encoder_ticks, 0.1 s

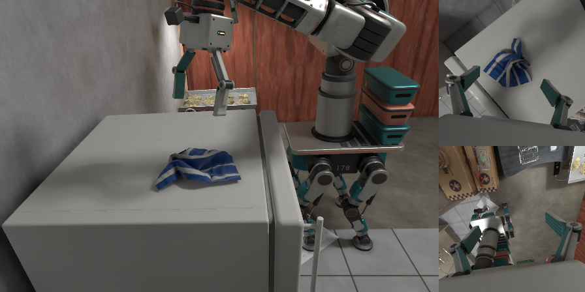R joints 136 52 -100 108 -106 132 -171, 467 -300 1048, -15 0 -99, 0 -100 0, 144. L joints 98 79 -59 76 121 -131 -98, 541 740 1007, 19 17 -97, 67 -74 0, 139. Torso joints 192. Camera 442 1355 1238, 8 -88 -47, -100 -6 -7
3590,2641,911,3278,842,3550,107,144,3166,2943,1376,2914,3425,552,936,139,192

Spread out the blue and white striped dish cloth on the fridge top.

3590,2641,910,3277,842,3550,107,144,3148,2929,1367,2909,3434,561,935,99,192
